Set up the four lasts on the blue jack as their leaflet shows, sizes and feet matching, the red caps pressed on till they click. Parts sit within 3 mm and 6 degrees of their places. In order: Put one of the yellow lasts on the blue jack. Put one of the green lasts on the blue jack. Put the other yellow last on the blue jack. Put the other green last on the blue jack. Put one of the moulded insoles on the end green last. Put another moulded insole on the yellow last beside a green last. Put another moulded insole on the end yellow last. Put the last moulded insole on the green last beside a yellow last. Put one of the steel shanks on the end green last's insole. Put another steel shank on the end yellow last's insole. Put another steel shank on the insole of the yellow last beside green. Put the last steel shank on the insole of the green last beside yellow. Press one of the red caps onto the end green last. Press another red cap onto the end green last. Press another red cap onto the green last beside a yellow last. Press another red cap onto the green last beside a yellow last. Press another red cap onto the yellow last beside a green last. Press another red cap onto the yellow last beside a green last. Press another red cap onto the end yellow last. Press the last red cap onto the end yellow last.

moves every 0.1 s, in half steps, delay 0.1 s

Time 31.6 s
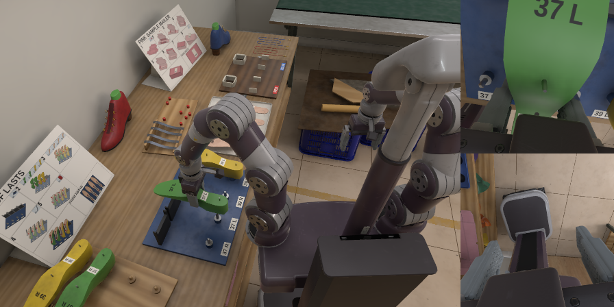C548 R599712439500600501600500501094e612620380 L462741410500600500527500596054e496627387

hold
hold
L501502498
L500510497
L497514497500498500500
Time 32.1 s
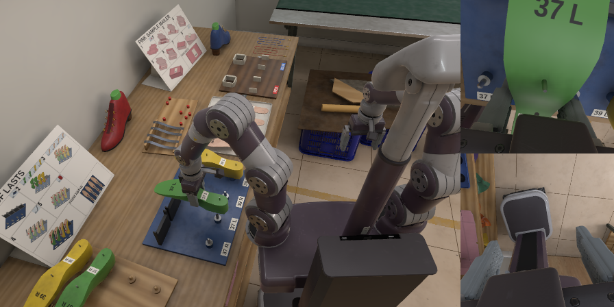C548 R599712439500600501600500501094e612620380 L462742411501600500528500596054e495628388

L497514497
L498512499
L501510498
L503510500
L503510500
